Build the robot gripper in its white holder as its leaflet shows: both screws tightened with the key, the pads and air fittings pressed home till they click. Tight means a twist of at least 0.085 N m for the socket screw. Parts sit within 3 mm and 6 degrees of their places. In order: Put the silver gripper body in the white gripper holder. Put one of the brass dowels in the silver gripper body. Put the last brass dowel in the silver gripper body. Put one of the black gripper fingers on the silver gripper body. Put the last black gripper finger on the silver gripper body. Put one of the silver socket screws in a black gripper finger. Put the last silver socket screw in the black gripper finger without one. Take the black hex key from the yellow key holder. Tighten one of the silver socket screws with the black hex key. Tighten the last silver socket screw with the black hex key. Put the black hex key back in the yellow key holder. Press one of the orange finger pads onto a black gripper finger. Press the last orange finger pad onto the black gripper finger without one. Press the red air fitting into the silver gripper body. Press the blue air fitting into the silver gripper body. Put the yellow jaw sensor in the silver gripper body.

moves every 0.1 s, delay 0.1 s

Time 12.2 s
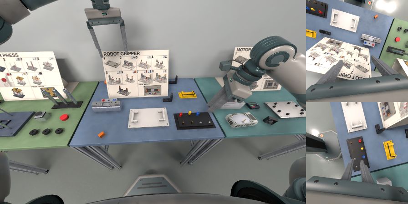C548 R565599325484599505529499596026e648570292 L447560381499600501413500450107e397510317

R498516494496492486500e482490526 L474563467499465499495
R499508496498495492500e490495515 L474562467500465499500
R500502497e496497506 L474562467500465499500
Re499500502 L475561468500465499500
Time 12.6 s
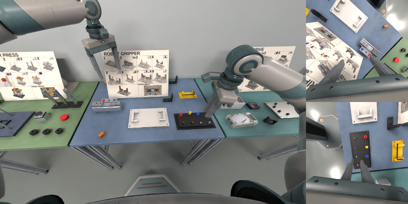C548 R565605323500600500519500598026e642567302 L439582371499600501441500419102e381518311

L476558469499465499500
L478554472499465500500
L480546476499468500500
L484538480500472500500
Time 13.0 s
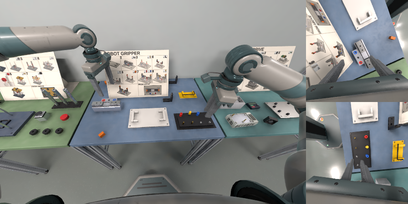C548 R565604323500600500519500598026e642567303 L431601361500600500479500402102e369526304

L488529484500478500500
L492520488500484500500
L494512492500490500500
hold
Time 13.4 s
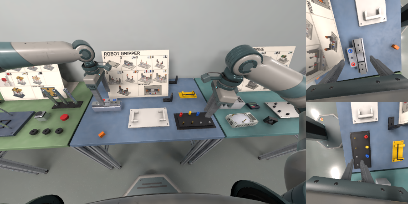C548 R565604323500600500519500598026e642567303 L427611356500600500504500400102e363532301

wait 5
R500500499
hold
hold
hold
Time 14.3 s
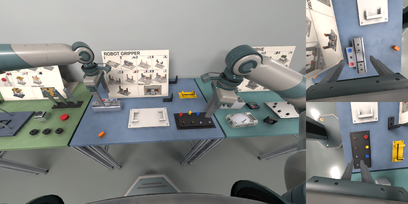C548 R565605323500600500519500598026e642567303 L426612355500600500506500400102e363532300

R500499499 L500507499
L500517500
L500526500
L500529501e502514506
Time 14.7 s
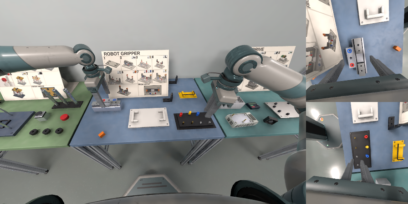C548 R565605323500600500519500598026e642567303 L426616356500600500506500400102e363533301

L500527500e502512505
R500499499 L500524499e503509505
L500518499e501509503
L500512499e502506503
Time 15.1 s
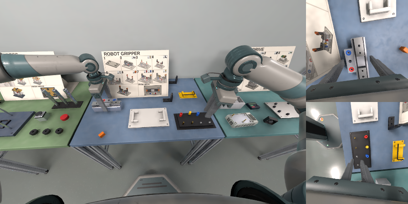C548 R565605323500600500519500598026e642567303 L426625356500600500506500400102e363538302

L500506499
L500503499
hold
hold
